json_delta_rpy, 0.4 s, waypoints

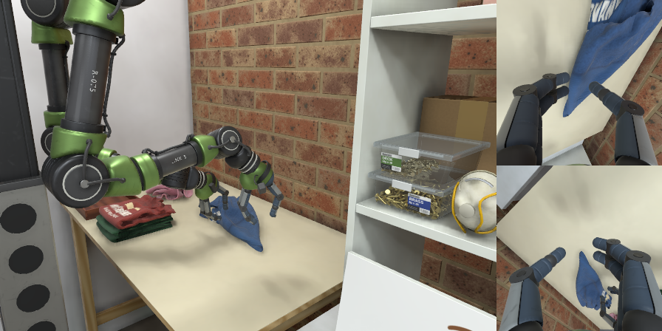R 421 -252 188, 18 0 -98, -89 43 -16, 40, tips 0 -29 145, 12 28 146, -12 28 147. L 473 24 96, 47 2 -88, 87 13 47, 29, tips 0 23 146, 12 -22 146, -12 -22 147. Base. Camera -195 -948 587, 61 75 -27, 77 -63 0

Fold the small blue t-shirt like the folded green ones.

{"right": {"position": {"x": -0.1, "y": 0.0, "z": 0.0}, "thumb": {"thumb_x": 0.0, "thumb_y": -0.1, "thumb_z": -0.2}, "index": {"index_x": 0.0, "index_y": 0.1, "index_z": -0.1}, "middle": {"middle_x": 0.0, "middle_y": 0.1, "middle_z": -0.1}}, "left": {"position": {"x": -11.2, "y": -19.1, "z": -25.9}, "rotation": {"roll": 0.0, "pitch": -6.6, "yaw": -1.2}, "thumb": {"thumb_x": 0.0, "thumb_y": -0.1, "thumb_z": 0.0}, "index": {"index_x": 0.0, "index_y": -0.1, "index_z": -0.1}, "middle": {"middle_x": 0.0, "middle_y": 0.2, "middle_z": 0.0}}, "base": {"forward": 0.0, "left": 0.1, "turn_left": 0.0}}
